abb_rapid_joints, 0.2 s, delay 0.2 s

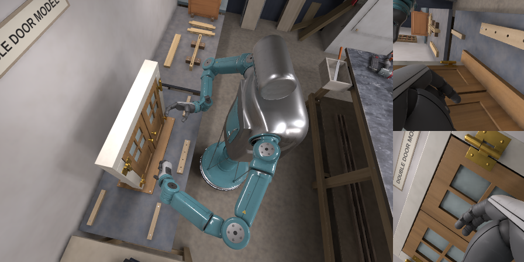R joints 55 33 -88 123 123 55 15, 439 41 350, 28 92 27, 95 -31 7, 70, tips 15 4 124, 21 89 125, 4 89 125. L joints 77 71 -87 102 122 -37 -109, 506 271 191, 61 -13 -78, 22 98 0, 37, tips 15 -11 125, 15 -82 125, 6 -44 74. Torso joints 325. Base. Camera 365 484 1098, -4 -45 -89, -100 -6 7
T_ROB_R: MoveAbsJ [54.8,33.0,-87.8,123.4,122.7,55.5,14.7], vmax, fine, tool0;
T_ROB_R: g_MoveTo 69.9;
T_ROB_R: Set_thumb [14.6,4.1,124.3];
T_ROB_R: Set_index [21.3,89.1,125.2];
T_ROB_R: Set_middle [3.7,88.9,125.2];
T_ROB_L: MoveAbsJ [76.7,70.9,-86.8,102.0,122.1,-37.0,-108.8], vmax, fine, tool0;
T_ROB_L: g_MoveTo 36.9;
T_ROB_L: Set_thumb [14.9,-11.1,124.6];
T_ROB_L: Set_index [15.2,-82.4,125.0];
T_ROB_L: Set_middle [6.3,-43.7,73.9];
Set_torso [325.4];
Set_base [0.0,0.0,0.0];

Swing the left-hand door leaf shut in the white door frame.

T_ROB_R: MoveAbsJ [54.3,34.4,-87.9,125.0,122.2,55.6,14.7], vmax, fine, tool0;
T_ROB_R: g_MoveTo 69.8;
T_ROB_R: Set_thumb [14.7,4.1,124.3];
T_ROB_R: Set_index [21.2,88.8,125.1];
T_ROB_R: Set_middle [3.8,88.9,125.2];
T_ROB_L: MoveAbsJ [76.5,73.9,-85.3,101.7,124.9,-42.5,-111.8], vmax, fine, tool0;
T_ROB_L: g_MoveTo 36.8;
T_ROB_L: Set_thumb [14.9,-11.7,123.8];
T_ROB_L: Set_index [15.2,-82.5,125.0];
T_ROB_L: Set_middle [6.3,-43.7,73.6];
